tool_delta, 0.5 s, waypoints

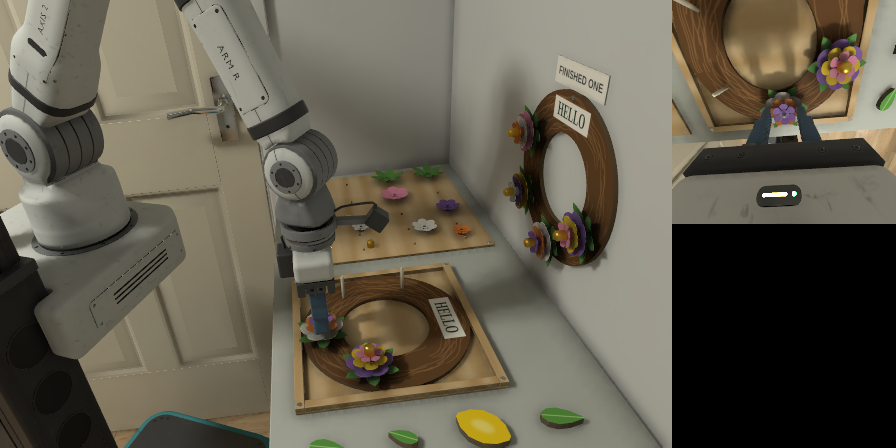R -58 451 543, 1 100 -1, 9 -1 -100, 37. Base. Camera 499, -4 50 87, 100 8 0

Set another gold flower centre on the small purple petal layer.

R521454474500500500485 B500500500
